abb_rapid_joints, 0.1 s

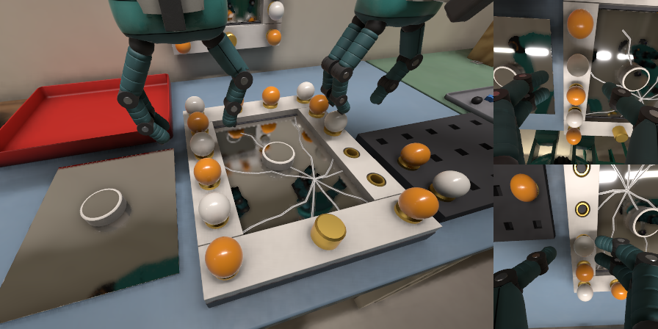R joints 65 60 -52 111 -102 93 145, 431 -212 99, 0 1 -100, -11 99 1, 46, tips 0 -32 145, 12 31 146, -12 31 146. L joints 91 36 -78 103 -96 83 2, 405 14 100, 0 0 -100, 10 -99 0, 64, tips 0 41 146, 12 -40 147, -12 -40 147. Torso joints 470. Base. Head -9 46. Camera 187 -13 242, 69 -11 -72, -16 -99 0
T_ROB_R: MoveAbsJ [64.6,60.3,-52.3,111.1,-102.1,93.5,144.7], vmax, fine, tool0;
T_ROB_R: g_MoveTo 45.6;
T_ROB_R: Set_thumb [0.0,-32.0,145.3];
T_ROB_R: Set_index [11.5,30.5,146.1];
T_ROB_R: Set_middle [-11.5,30.8,146.4];
T_ROB_L: MoveAbsJ [91.1,35.9,-78.4,102.8,-96.0,83.4,1.9], vmax, fine, tool0;
T_ROB_L: g_MoveTo 63.6;
T_ROB_L: Set_thumb [0.0,40.9,145.8];
T_ROB_L: Set_index [11.5,-39.8,146.6];
T_ROB_L: Set_middle [-11.5,-39.8,146.6];
Set_torso [470.4];
Set_base [0.0,0.0,0.0];
Set_head [-9.2,45.8];

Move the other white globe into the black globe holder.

T_ROB_R: MoveAbsJ [65.7,57.3,-53.3,108.2,-103.5,93.4,144.7], vmax, fine, tool0;
T_ROB_R: g_MoveTo 45.9;
T_ROB_R: Set_thumb [0.0,-31.9,145.2];
T_ROB_R: Set_index [11.5,30.6,146.1];
T_ROB_R: Set_middle [-11.5,31.1,146.4];
T_ROB_L: g_MoveTo 64.2;
T_ROB_L: Set_thumb [0.0,40.6,145.8];
T_ROB_L: Set_index [11.5,-40.1,146.7];
T_ROB_L: Set_middle [-11.5,-40.1,146.7];
Set_base [-0.1,-0.1,0.0];
